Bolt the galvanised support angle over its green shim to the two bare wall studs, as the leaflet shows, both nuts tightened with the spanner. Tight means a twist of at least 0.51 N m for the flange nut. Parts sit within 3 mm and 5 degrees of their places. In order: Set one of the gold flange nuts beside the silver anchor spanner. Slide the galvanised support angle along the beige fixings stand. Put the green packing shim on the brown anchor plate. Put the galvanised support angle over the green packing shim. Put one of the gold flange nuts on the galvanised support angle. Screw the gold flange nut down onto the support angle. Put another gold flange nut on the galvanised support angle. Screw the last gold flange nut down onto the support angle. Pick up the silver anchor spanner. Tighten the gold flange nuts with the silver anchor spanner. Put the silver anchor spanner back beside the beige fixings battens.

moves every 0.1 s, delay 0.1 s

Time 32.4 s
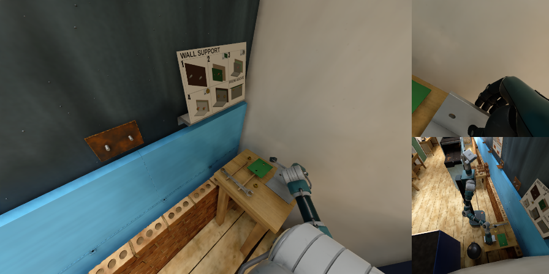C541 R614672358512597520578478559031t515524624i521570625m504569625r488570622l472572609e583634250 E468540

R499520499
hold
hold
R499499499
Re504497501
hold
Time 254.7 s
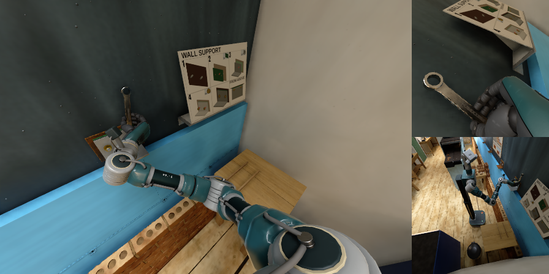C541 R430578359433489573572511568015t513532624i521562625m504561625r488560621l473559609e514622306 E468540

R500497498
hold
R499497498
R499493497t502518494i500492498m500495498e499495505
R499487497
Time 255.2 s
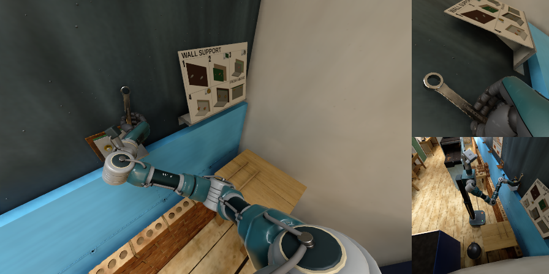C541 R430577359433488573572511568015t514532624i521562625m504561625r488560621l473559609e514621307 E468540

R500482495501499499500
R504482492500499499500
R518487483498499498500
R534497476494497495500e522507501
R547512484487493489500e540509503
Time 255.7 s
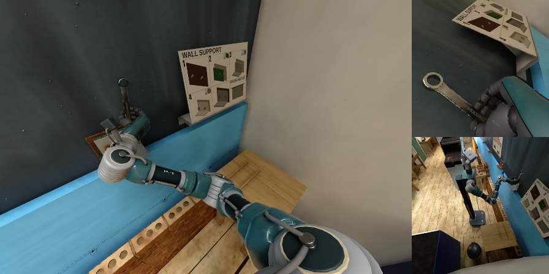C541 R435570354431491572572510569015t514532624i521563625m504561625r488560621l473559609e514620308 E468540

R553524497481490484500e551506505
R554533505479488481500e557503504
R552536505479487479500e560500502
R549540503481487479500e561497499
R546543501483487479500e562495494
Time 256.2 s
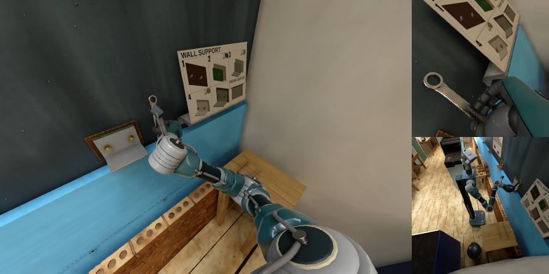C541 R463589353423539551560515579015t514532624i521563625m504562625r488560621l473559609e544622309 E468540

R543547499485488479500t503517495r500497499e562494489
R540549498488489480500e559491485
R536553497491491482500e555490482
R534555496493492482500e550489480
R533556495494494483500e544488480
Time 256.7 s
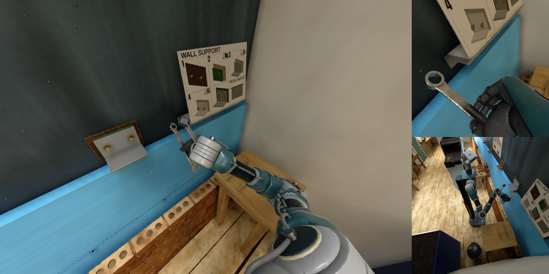C541 R483617352435571526549513586015t515533624i521563625m504561625r487559621l473559609e573618302 E468540

R533556496496496483500e539488481
R535556497496498483500e533488483
R537553499497500484500e528488484
R540550502496502484500e523487488
R543547504495504485500
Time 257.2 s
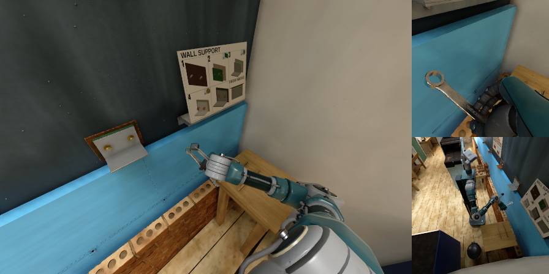C541 R500643351455587519549506587015t515533624i521563625m504562625r487559621l473559609e586614294 E468540

R547543508494506485500
R551539511493507485500
R554533515492509486500
R555530516491510487500e508487502
R553528516490509488500e504490504
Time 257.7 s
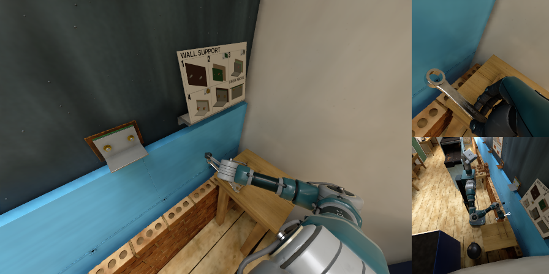C541 R527664357480597511560503580015t515533624i521563626m504562625r488558620l473559609e594608291 E468540

R548528515491508489500e500495504
R531532510494506493500e495507501
R513534503e491514498
R502524499
hold
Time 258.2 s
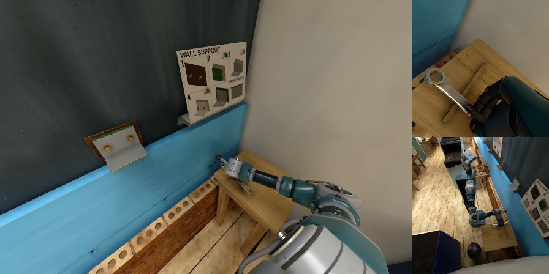C541 R544682362493600501568504573015t515533624i521563626m504562625r488558620l473559609e592610291 E468540

R499499498500500499500
hold
R499499499
R500500499t500516494i500490497m500493497
R500505497499497498500
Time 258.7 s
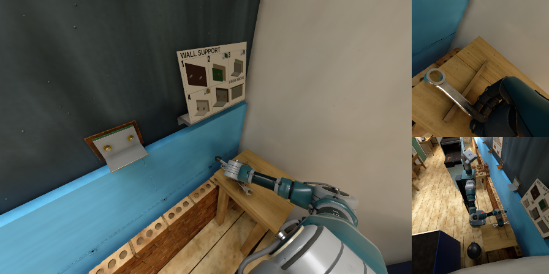C541 R544682362494600501568504574015t515533624i521563626m504562625r488558620l473559609e592610291 E468540

R500510495498495497500
R500511496498496497500
R500508498
R499505499
Rt501517494i499491497r500501501
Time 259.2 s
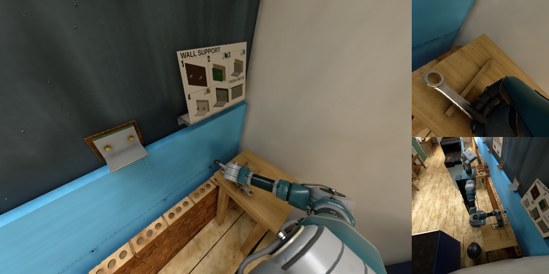C541 R544687361497600498564503577015t515532624i522563626m504562625r488558620l473559609e591612291 E468540

hold
R500501498
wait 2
Rt501508498i499495499m500496499r500501501
Rt499500500i500500501m500499500r500499500
Rt500499500i500501500m500501500r500501500l500501500
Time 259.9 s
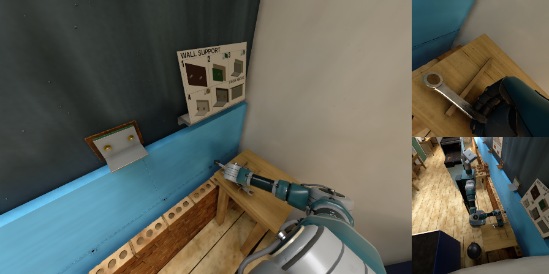C541 R544687361498600498564503577016t515532624i521564626m504562626r488558620l473559609e591612291 E468540

Rt500499500i500502500m500502500r500502500l500502500
Rt500499499i500502499m500503499r500504500l500503500
R499499498t500498500i500503500m500503500r500505501l500504500
R499490498t500492500i500508500m500509500r500512501l499512500
R500478498502500500500t500490501i500508500m500509500r500514502l499513500
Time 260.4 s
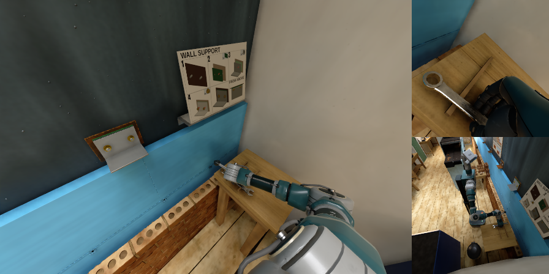C541 R544687361497600498564503577022t515529624i522567626m504565625r488562620l473563609e591612291 E468540

R500468493505500500500r500511501l501511500
R499463486508500499500l501506500
R498458479513500499500m500501500r500501500e520474497
R498455475516500499500e521470496
R497454473518500499500e518471496
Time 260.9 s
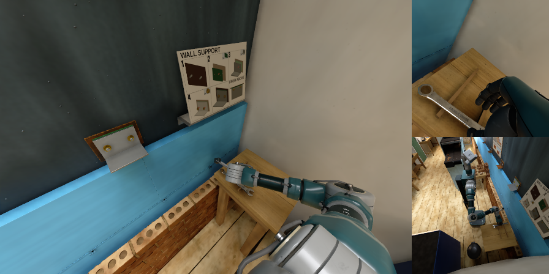C541 R544669355498599513564491576039t515520625i522574626m504574625r488575621l473577610e598603290 E468540

R497457474517501499500e514475497
R498472483511501499500
R499489493
hold
R499500500500500500500
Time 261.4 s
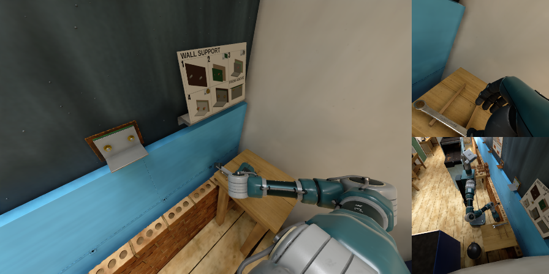C541 R544655348500595531565476573040t515519625i522574626m504574625r488574621l473577610e603594289 E468540

hold
hold
hold
hold
hold
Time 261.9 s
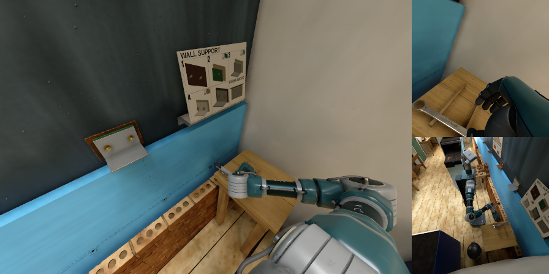C541 R543655348500595531565476573040t515519625i522574626m504574625r488574621l473577610e603594289 E468540

hold
hold
hold
hold
hold
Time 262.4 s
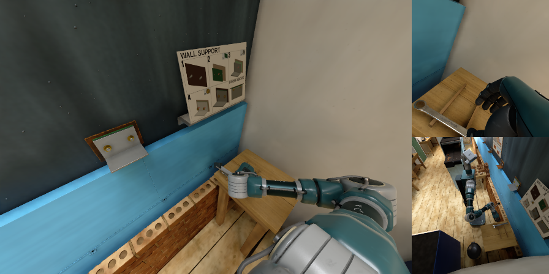C541 R543655348500595531565476573040t515519625i522574626m504574625r488574621l473577610e603594289 E468540

done
